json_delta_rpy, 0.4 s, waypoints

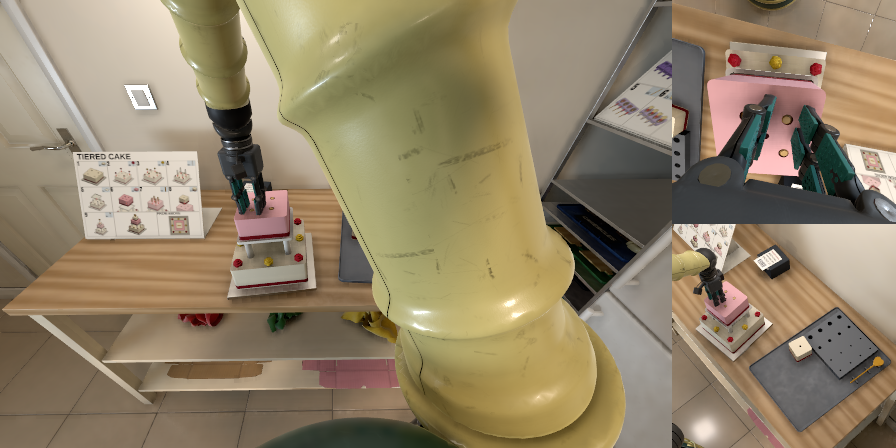R 683 -214 250, 0 0 -100, 66 76 0, 31. Base. Head -37 38. Camera 119 -52 615, 62 -48 -62, -61 -80 0

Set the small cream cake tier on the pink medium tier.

{"arm": {"position": {"x": -0.7, "y": -4.3, "z": 13.8}}, "head": {"pan": 0.1, "tilt": 0.0}}
